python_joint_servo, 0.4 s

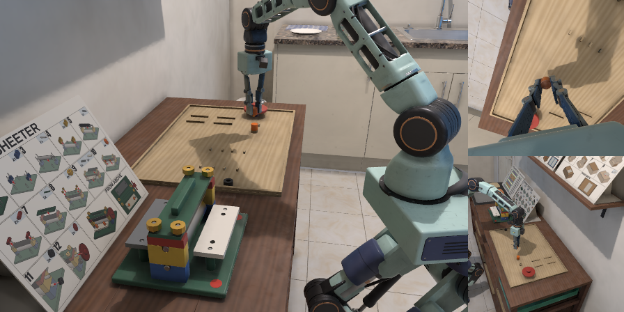R joints 47 40 -21 74 14 68 -5, 324 -513 114, 0 -2 -100, 90 44 -1, 22. Torso joints 239. Base. Camera 503 746 548, -8 -90 -44, -100 9 -1
arm.servo_j([0.821, 0.698, -0.373, 1.288, 0.247, 1.188, -0.086])
arm.gripper.move(0.022)
torso.move(0.239)
base.move(0.000, 0.000, 0.000)

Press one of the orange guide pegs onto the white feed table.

arm.servo_j([0.644, 0.498, -0.371, 1.567, 0.190, 1.107, 0.003])
arm.gripper.move(0.010)
